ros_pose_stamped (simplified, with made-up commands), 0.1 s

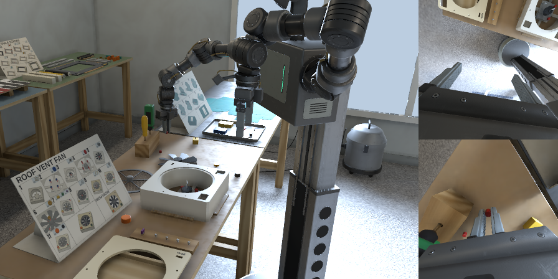R 337 -688 67, 0 -1 -100, -94 -34 0, 13. L 397 316 457, 0 0 -100, -61 -79 0, 110. Base. Camera 930 1347 878, -35 -86 -38, -93 37 3
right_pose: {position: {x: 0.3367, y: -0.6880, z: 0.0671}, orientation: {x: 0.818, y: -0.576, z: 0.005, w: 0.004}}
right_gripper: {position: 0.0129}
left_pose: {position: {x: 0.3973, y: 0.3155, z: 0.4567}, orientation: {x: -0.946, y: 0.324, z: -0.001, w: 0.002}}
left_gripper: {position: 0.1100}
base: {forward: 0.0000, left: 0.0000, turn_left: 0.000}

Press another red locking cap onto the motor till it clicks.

right_pose: {position: {x: 0.3301, y: -0.6256, z: 0.0779}, orientation: {x: 0.817, y: -0.577, z: 0.001, w: 0.001}}
right_gripper: {position: 0.0000}
left_pose: {position: {x: 0.3983, y: 0.3163, z: 0.4562}, orientation: {x: -0.946, y: 0.323, z: -0.001, w: 0.002}}
